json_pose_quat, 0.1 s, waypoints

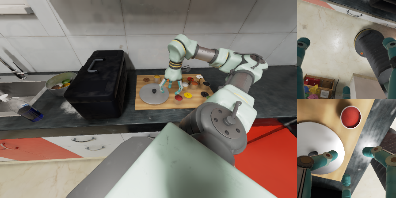R 276 -471 145, 0 1 -100, -54 84 1, 60, tips 0 -28 147, 37 22 146, -37 21 147. L 521 191 437, 0 0 -100, 0 -100 0, 142, tips 0 82 147, 71 -41 147, -71 -41 147. Base. Head -48 48. Camera 77 -61 548, 45 -50 -75, -74 -67 0
{"right": {"position": [0.276, -0.471, 0.145], "rotation": [0.000, -0.279, 0.960, 0.003], "gripper": 0.060, "thumb": [0.000, -0.028, 0.147], "index": [0.037, 0.022, 0.146], "middle": [-0.037, 0.021, 0.147]}, "left": {"position": [0.521, 0.191, 0.437], "rotation": [0.000, -1.000, 0.000, 0.001], "gripper": 0.142, "thumb": [0.000, 0.082, 0.147], "index": [0.071, -0.041, 0.147], "middle": [-0.071, -0.041, 0.147]}, "base": [0.000, 0.000, 0.000], "head": [-0.836, 0.837]}

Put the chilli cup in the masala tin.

{"right": {"position": [0.236, -0.547, 0.103], "rotation": [-0.002, -0.301, 0.954, -0.001]}, "left": {"rotation": [0.000, -1.000, 0.000, 0.000]}, "base": [-0.001, 0.000, 0.000], "head": [-0.831, 0.837]}
